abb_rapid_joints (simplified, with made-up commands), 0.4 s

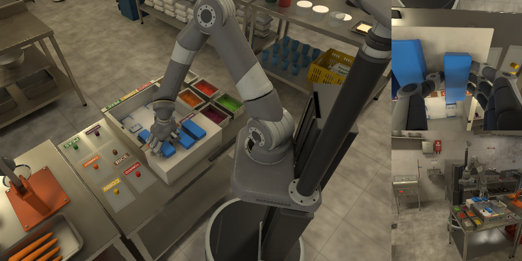R joints 41 37 28 127 -49 21 -36, 498 -107 948, 13 3 -99, 60 80 10, 50, tips 0 -38 176, 30 35 178, 0 35 178, -30 35 178. Torso joints 890. Base. Camera 144 606 1929, 18 -64 -75, -98 -21 -5
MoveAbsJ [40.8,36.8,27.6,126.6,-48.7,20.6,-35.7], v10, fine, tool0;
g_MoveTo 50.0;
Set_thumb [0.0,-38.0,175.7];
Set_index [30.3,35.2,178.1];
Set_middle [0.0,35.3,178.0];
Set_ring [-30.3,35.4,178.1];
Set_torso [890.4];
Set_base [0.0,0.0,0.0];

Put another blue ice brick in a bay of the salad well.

MoveAbsJ [46.5,38.7,33.1,118.7,-46.4,29.8,-46.5], v150, fine, tool0;
g_MoveTo 35.2;
Set_thumb [0.0,-20.0,171.0];
Set_index [30.3,25.9,176.2];
Set_middle [0.0,26.0,176.2];
Set_ring [-30.3,26.0,176.2];
